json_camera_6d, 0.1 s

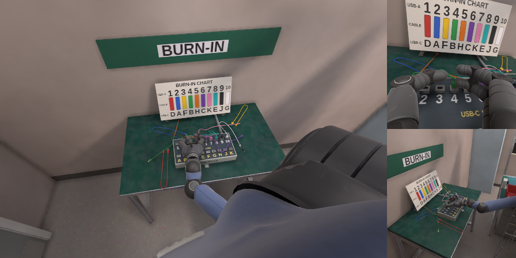R -9 48 1063, -3 -53 85, 100 -9 -2, 16, tips 0 -20 159, 15 19 160, -15 19 160. Base. Head -35 50. Camera 953, 0 -64 -77
{"arm": {"position": [-0.009, 0.048, 1.063], "rotation": [-0.088, -0.841, -0.533, 0.996, -0.088, -0.024], "gripper": 0.016, "thumb": [0.000, -0.020, 0.159], "index": [0.015, 0.019, 0.160], "middle": [-0.015, 0.019, 0.160]}, "base": [0.000, 0.000, 0.000], "head": [-0.610, 0.874]}

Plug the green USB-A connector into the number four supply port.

{"arm": {"position": [-0.009, 0.052, 1.067], "rotation": [-0.085, -0.843, -0.532, 0.996, -0.087, -0.021], "gripper": 0.016, "thumb": [0.000, -0.020, 0.159], "index": [0.015, 0.020, 0.160], "middle": [-0.015, 0.018, 0.160]}, "base": [0.000, 0.000, 0.000], "head": [-0.607, 0.873]}
